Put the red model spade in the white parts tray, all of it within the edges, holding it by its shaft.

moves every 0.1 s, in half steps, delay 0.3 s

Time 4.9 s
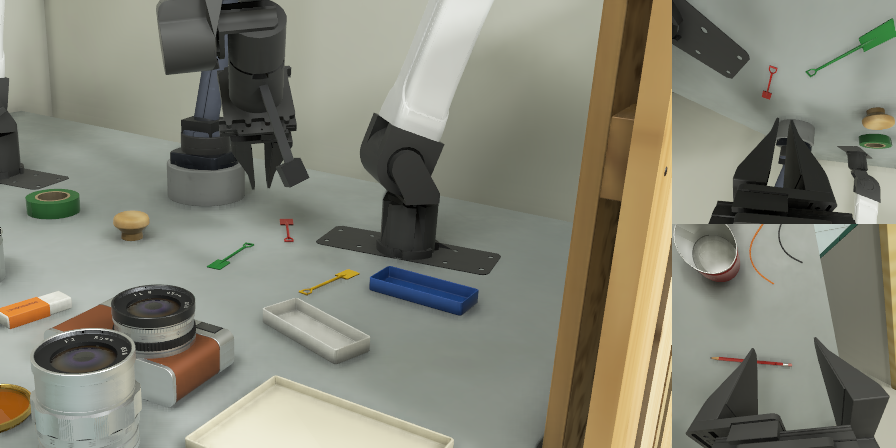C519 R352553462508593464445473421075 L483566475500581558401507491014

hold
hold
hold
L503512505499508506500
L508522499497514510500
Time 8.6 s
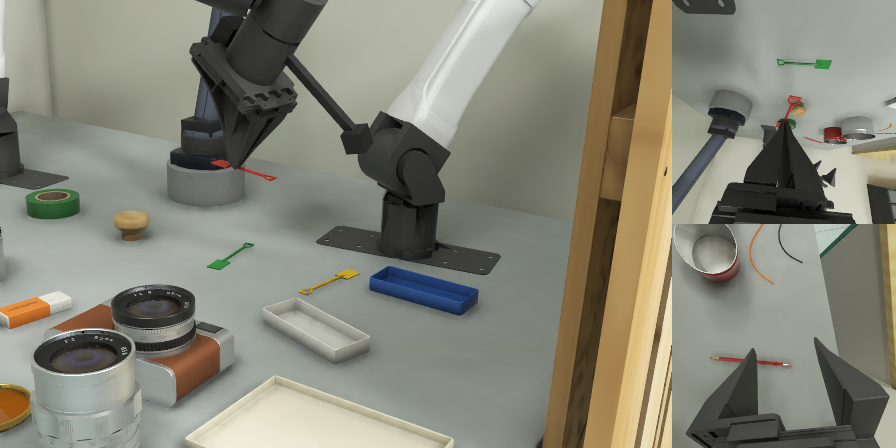C519 R352553462508593464445473421075 L475557459451581532447501416002

L489494369499338508500
L497492368499340510500
L506494372499340510500
L514496375496340512500
L527500385497342510500
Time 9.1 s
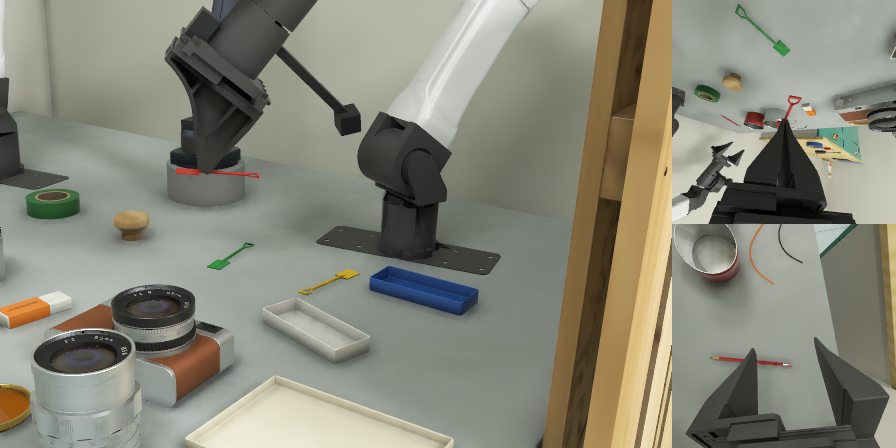C519 R352553462508593464445473421075 L471554441443581488521501402002

L536502392495342509500
L549504398493342509500
L558506405493344509500
L571512417493346507500
L583518429493348505500
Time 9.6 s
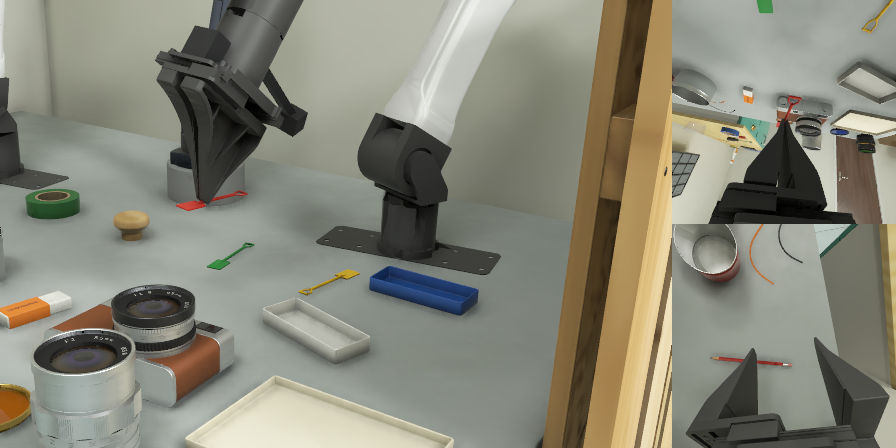C519 R352553462508593464445473421075 L474557426468582453583501445002

L592522438493354503500
L597528445494364501500
L603540460498384498500
L604550477501408494500
L589542485498436498500
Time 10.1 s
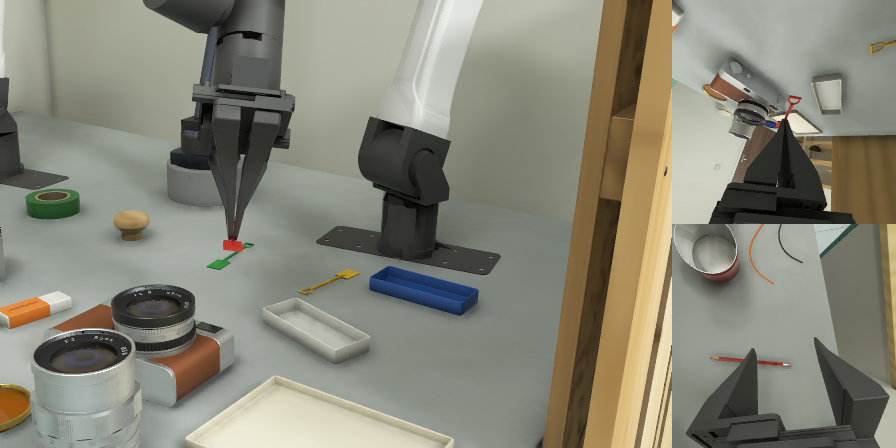C519 R352553462508593464445473421075 L484561414508581443598503517002

L570530492496460499500
L555524500
L535514499496488499500
hold
L509498491
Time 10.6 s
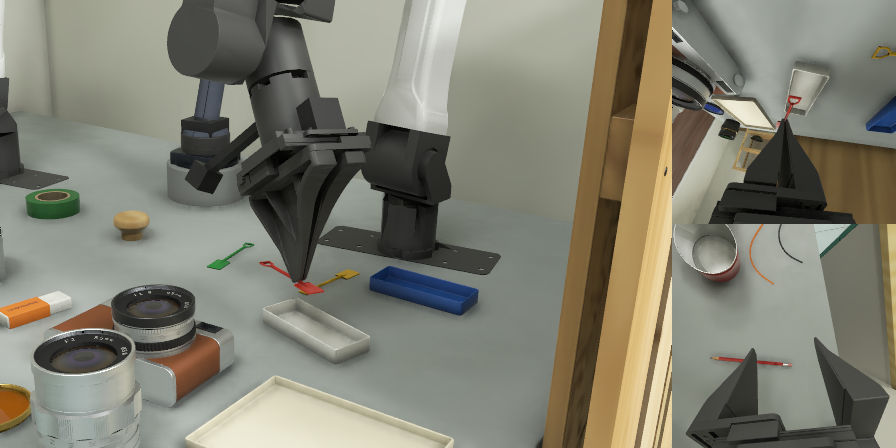C519 R352553462508593464445473421075 L497567410532582452582502557002

hold
hold
hold
hold
L513514492499496496500
L520528489503494492500
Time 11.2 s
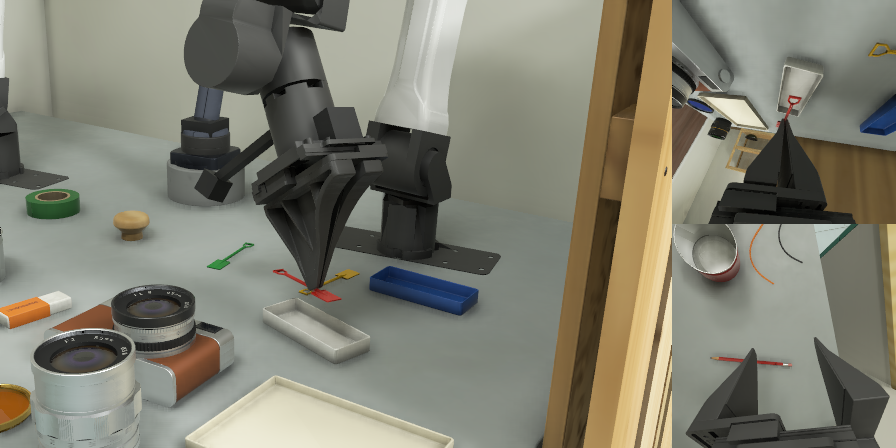C519 R352553462508593464445473421075 L500569410534582453579502561002

L522544487503492490500
L522560487506490489500
L518562490506492489500
L513556494
L511544495501496494500
L511534495
L510524497499496496500
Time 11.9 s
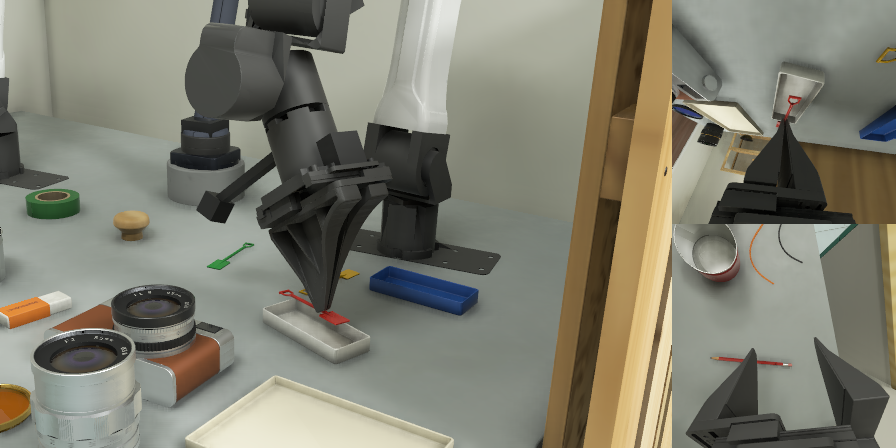C519 R352553462508593464445473421075 L502573409538582457578498563002

L512518500
L512514500
hold
hold
L512512502501496496513
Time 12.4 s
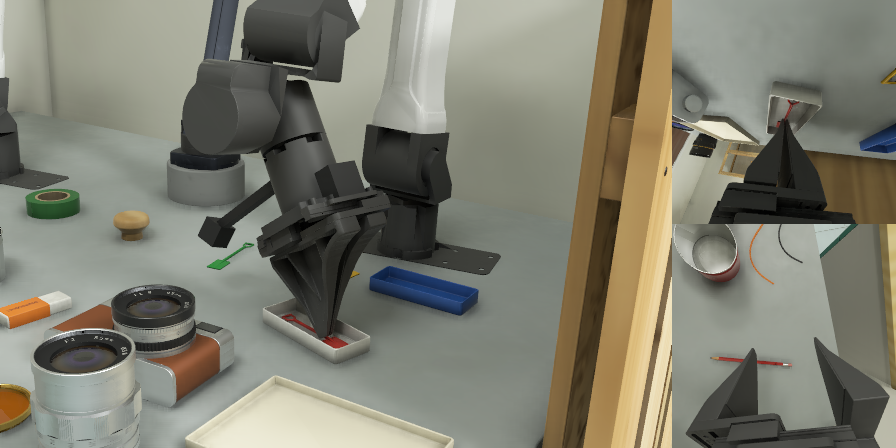C519 R352553462508593464445473421075 L503579410540582459577494563002

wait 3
L515498508
L516474512505496495500
L519450521507496493500
L518426531509496491500
L509402534507494493500
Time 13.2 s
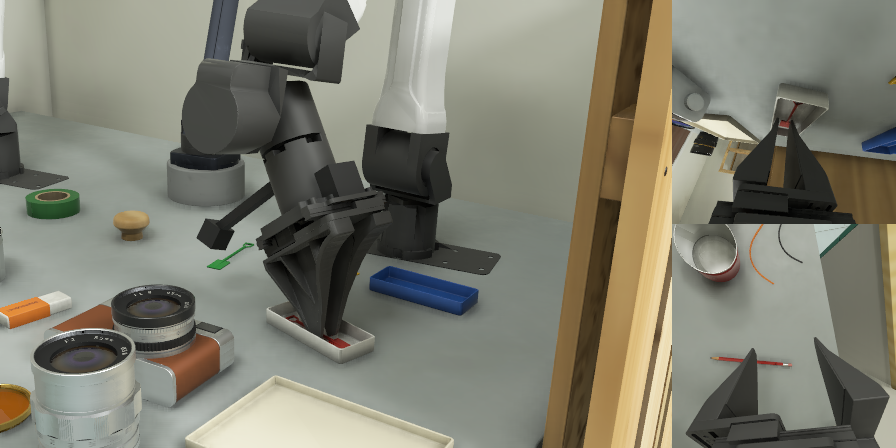C519 R352553462508593464445473421075 L503579409540581458577495564014

L495384536501494496500
L486384538498494498500
L478396539496496499500
L475412533496498501500
L475432521494500501500
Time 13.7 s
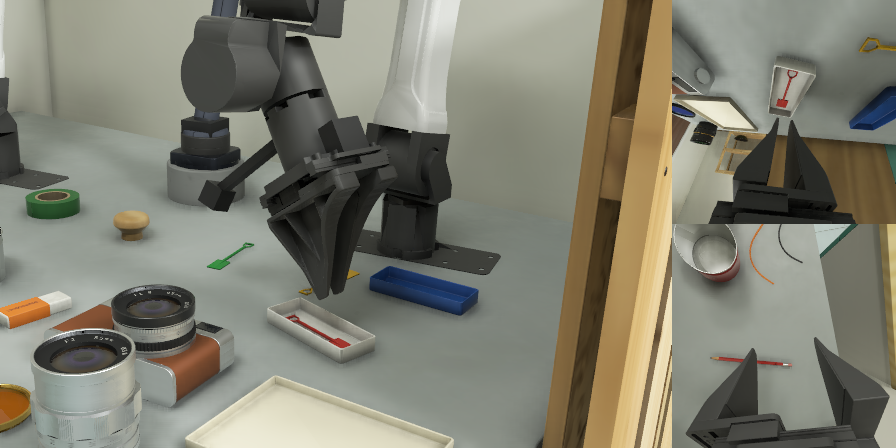C519 R352553462508593464445473421075 L503568412541582460576493565015

L478450511494502501500
hold
L492476501
hold
hold
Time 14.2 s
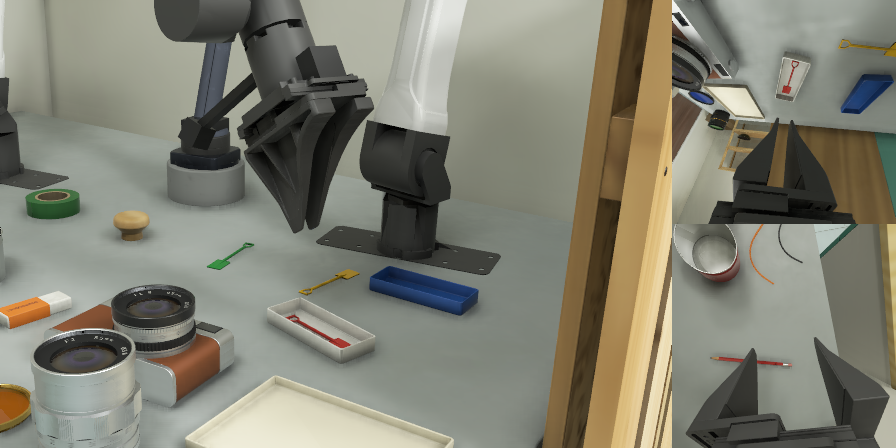C519 R352553462508593464445473421075 L497557416539582458577496564015

hold
hold
hold
hold
hold
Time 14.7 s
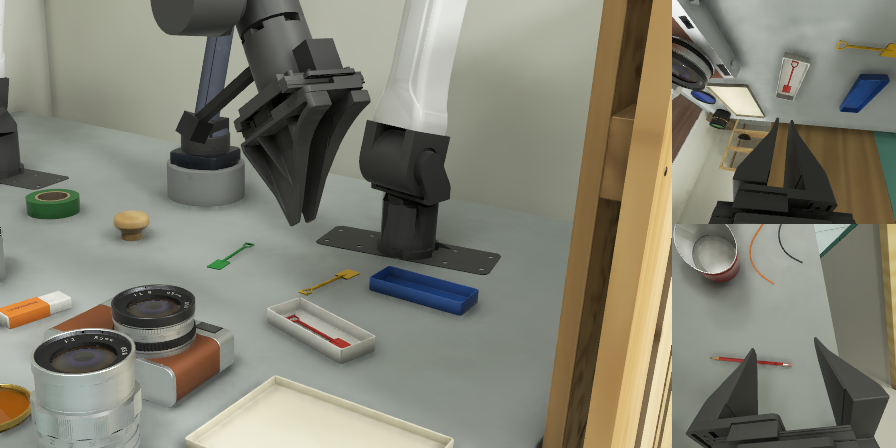C519 R352553462508593464445473421075 L497556416539582458577496564015

hold
hold
hold
hold
hold
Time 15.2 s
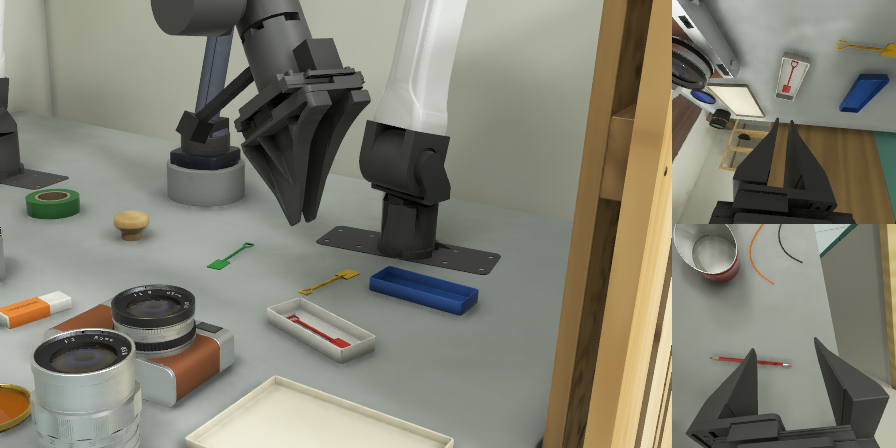C519 R352553462508593464445473421075 L497556416539582458577496564015

done
